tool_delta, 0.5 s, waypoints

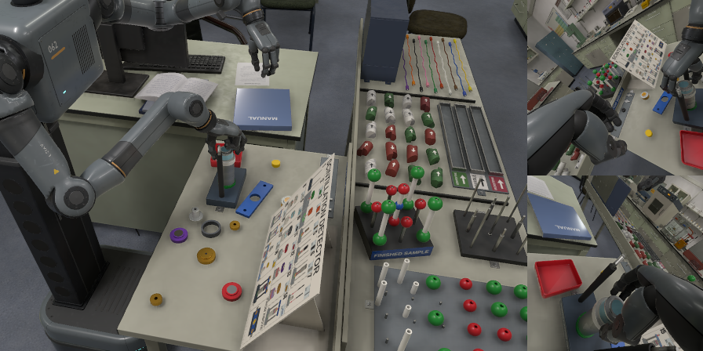R -99 807 1034, 1 100 0, 87 -1 50, 51, tips 17 12 124, 27 80 125, 6 80 125, -13 41 60. L 4 650 1236, 0 100 0, -63 0 77, 24, tips 17 -26 123, 25 -67 124, 6 -67 125, -13 -40 67. Base. Camera 958, 1 66 75, 100 -2 0

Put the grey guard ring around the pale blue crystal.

R501492471500499498502t500500500i501501500m500501500r500499506 L500500500t500500500i500499500m500500500r500500500 B500500500
